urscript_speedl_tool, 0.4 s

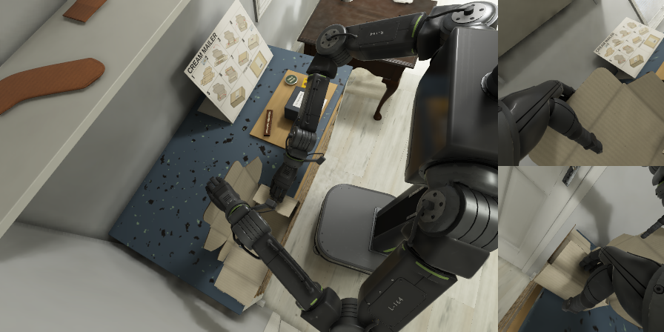R 7 868 281, -10 98 -15, -54 -18 -83, 66, tips 13 0 104, 17 79 106, 3 78 105, -11 79 102, -23 79 90. L -166 716 237, -25 91 32, 58 41 -71, 81, tips 12 9 104, 18 -86 105, 3 -88 105, -10 -88 102, -23 -84 88. Base. Camera 1759, -13 91 40, 99 14 0

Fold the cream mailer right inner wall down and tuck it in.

speedl(in_tool([0.000, 0.000, 0.000, 0.00, 0.00, 0.00]), a=5) # right
rq_move(50) # right
set_thumb([0.000, 0.000, 0.000]) # right
set_index([0.002, 0.001, -0.003]) # right
set_middle([0.003, 0.000, 0.000]) # right
set_ring([0.000, 0.000, 0.000]) # right
set_little([0.000, 0.000, 0.000]) # right
speedl(in_tool([0.037, 0.077, -0.049, 0.00, 0.00, 0.00]), a=5) # left
rq_move(0) # left
set_thumb([0.000, 0.000, 0.000]) # left
set_index([0.000, -0.002, -0.002]) # left
set_middle([0.000, 0.000, 0.000]) # left
set_ring([0.000, 0.000, 0.000]) # left
set_little([0.000, 0.000, 0.000]) # left
set_base([0.000, 0.000, 0.000])
